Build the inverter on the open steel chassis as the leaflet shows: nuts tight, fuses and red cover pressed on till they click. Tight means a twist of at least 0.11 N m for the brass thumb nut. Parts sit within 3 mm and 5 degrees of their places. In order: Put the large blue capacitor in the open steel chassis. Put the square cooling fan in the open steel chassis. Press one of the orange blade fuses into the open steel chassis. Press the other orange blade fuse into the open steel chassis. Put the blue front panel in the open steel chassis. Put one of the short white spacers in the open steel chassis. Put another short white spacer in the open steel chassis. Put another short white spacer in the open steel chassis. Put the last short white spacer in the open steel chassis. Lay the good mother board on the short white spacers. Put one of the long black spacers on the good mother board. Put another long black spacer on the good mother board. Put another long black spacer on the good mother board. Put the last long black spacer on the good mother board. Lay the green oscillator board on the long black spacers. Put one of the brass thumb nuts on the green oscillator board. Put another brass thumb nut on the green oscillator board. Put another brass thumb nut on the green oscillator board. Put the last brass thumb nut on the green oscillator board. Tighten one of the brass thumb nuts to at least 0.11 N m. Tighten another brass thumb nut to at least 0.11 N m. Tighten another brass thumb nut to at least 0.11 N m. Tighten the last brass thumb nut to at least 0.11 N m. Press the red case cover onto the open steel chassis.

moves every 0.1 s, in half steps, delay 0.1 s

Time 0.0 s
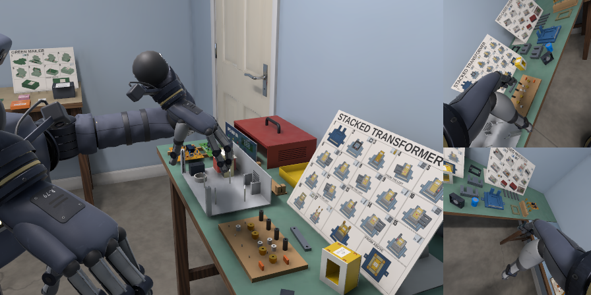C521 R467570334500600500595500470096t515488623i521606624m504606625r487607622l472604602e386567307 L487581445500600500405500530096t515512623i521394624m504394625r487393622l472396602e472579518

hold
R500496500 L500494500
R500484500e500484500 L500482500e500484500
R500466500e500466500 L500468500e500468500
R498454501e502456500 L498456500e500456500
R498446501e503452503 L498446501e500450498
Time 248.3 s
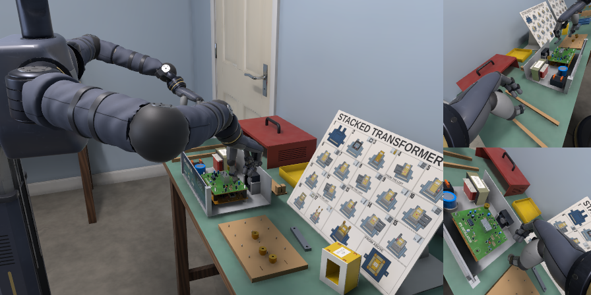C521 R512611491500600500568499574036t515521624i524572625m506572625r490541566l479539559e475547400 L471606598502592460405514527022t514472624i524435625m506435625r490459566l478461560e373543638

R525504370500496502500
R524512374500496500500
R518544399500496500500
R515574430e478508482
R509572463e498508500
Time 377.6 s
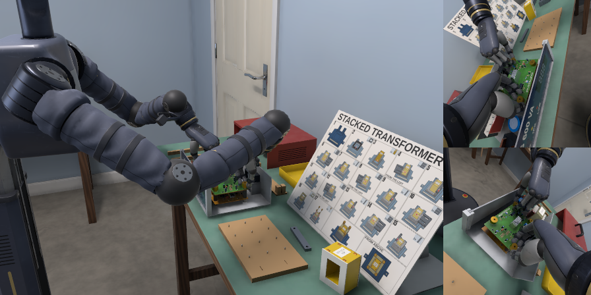C521 R515621504500600499454501589010t513533624i523559624m506558624r490540564l479539558e475587430 L485621526499600501416499554015t516468624i524433626m506442624r490460564l479461558e421598601

R495498503502608499500i499491497m500496498r500500497 L498502501498608500500t501480492i498516495m500504498r500500497
R495498503502606499500t506519494m500495498r500500497l500500498 L498498500498608501500t500482493i499507498m500507497r500500497l500500498
R495498503502608500500r500500497l500500498e463538493 L499498498498608501500r500500497l500500498
R495498505500610500500t507519493l500500498 L499498498498610501500t500483494l500500498
R495498505500586498500i498492497r500501497l500501498 L496498499498586500500r500499497l500499498
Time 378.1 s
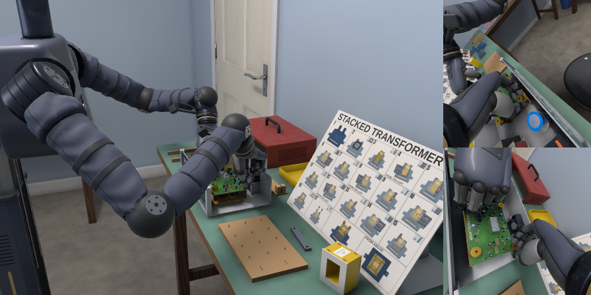C521 R515621503499600499551501586007t512535623i524558624m506556623r490540560l479539554e463596418 L485621526500600501502499600009t517465623i524440624m506443623r491460560l479460554e432586602

R496498507502542499500 L496498499500542500500
hold
Rt508518494m499496498r499501499l500501499 Lm499507497r499499499l500499499
L498498501500500500500
hold
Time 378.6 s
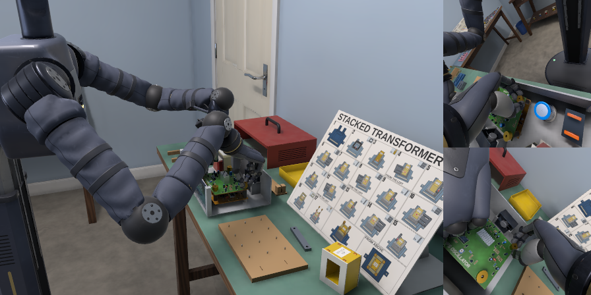C521 R515621503500600500581500559007t512535623i524559624m506556623r490541557l479541552e461600422 L485621526500600500540500592009t517466624i524441624m506444623r490459557l479459552e439583596

Rr500501499l500501499 L498498500i499506498r500499499
R497498505500502500500t504509497i499496498m500498499 L498498500500502500500t500491497i499503499m500504498
R497498505500506500500t500501500i501500500m500501500r500499500l500499500 L498498500500504500500t501500500i500501500m501500500r500501500
Rt500499500i500501500m500502500r500499501l500499501 L498498500500504498500t500502500i500499500m500498500r500501501
R497496505500500500500t500498500i500503500m500503500 L498496501500500498500t500502500i500497500m500497500
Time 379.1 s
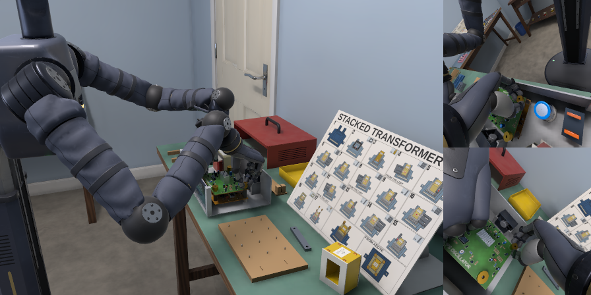C521 R515621504500600500582500557009t512534624i524559624m505556623r490542556l478542551e461601422 L485621526500600500542500591010t517466624i524440624m506444623r490458556l478458551e439583596

R497494505500472500500t501498500m500503500 L498496501500472500500
R499492506500426500500 L500496502500428500500
R500492500500398500500 L500496502502398500500i500501500
R500494498500390500500t501500499 L498498500500390500500t499501500i500501500m500498501r500500502l500501501e434538534
R502498499502390500500e538468521 L500500500499388498500e436554509
